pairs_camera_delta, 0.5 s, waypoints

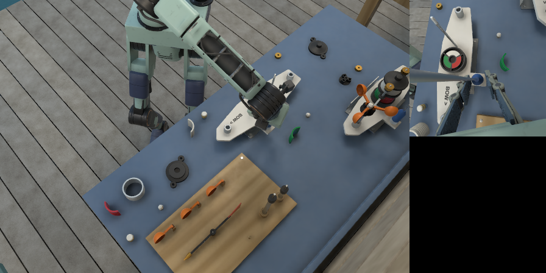R 202 -54 1049, 21 10 97, 88 42 -23, 36. Base. Camera 1004, 0 -47 -88

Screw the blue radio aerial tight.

position x=+1 y=+0 z=+1 rotation rx=+0.1 ry=-5.8 rz=-10.7 grip=-25
